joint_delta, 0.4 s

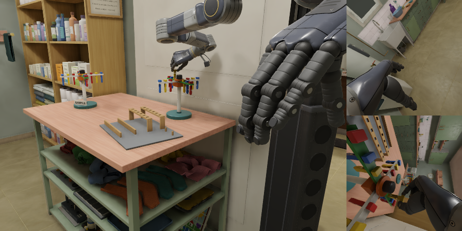R joints 68 76 98 76 -23 -104 -173, 90 -744 1060, 15 -74 -65, 98 19 2, 9, tips 16 29 125, 15 61 126, 7 44 69, -10 41 61, -22 40 55. L joints -59 -54 116 128 76 -93 -7, 284 405 1130, 0 0 -100, -100 0 0, 96, tips 15 12 123, 21 -106 124, 4 -106 125, -13 -107 122, -28 -104 102. Torso joints 703. Base. Camera 486 626 1215, -26 -92 -28, -96 27 0

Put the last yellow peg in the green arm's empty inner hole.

R504427482465573521505491t501507498i501494498m500500500r500500500l500500500 L498497503500503499502500 T499 B500500500
